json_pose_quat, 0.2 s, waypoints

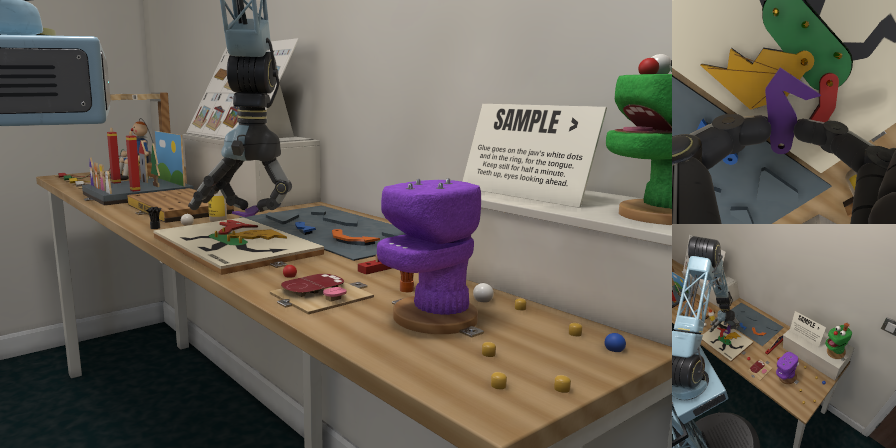R 433 498 62, -3 3 -100, -84 54 4, 20, tips 0 -24 158, 30 116 164, 0 19 160, -30 120 161. Camera 186 -746 313, 32 92 -22, 94 -33 -1
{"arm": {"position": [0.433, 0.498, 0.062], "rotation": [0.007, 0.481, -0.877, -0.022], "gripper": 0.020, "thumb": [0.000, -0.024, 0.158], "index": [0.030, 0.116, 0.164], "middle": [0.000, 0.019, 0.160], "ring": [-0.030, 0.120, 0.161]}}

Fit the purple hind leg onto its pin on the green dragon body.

{"arm": {"position": [0.392, 0.458, 0.059], "rotation": [0.012, 0.442, -0.897, -0.022], "gripper": 0.005, "thumb": [0.000, -0.022, 0.157], "middle": [0.000, 0.017, 0.159]}}
